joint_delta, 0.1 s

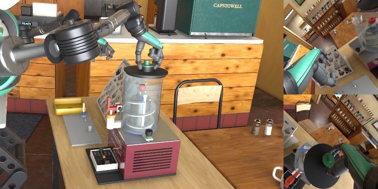R joints 115 38 -96 95 -99 71 -131, 555 -86 434, -1 -1 -100, 98 19 -1, 43, tips 15 18 124, 24 77 125, 6 74 125, -10 42 56, -22 42 51. L joints 46 64 -32 133 50 -86 51, 453 222 360, 13 -1 -99, -99 0 -13, 30, tips 16 -16 107, 16 -78 107, 6 -43 75, -10 -40 66, -21 -39 60. Torso joints 334. Base. Camera 117 -1238 790, 32 88 -36, 95 -32 8

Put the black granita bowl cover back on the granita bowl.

R502440485471495488535485t502519496i499489498m500493498r500500500l501499501 L502499500501500498501501t500500500i500500500m500500499l500500500 B500500500
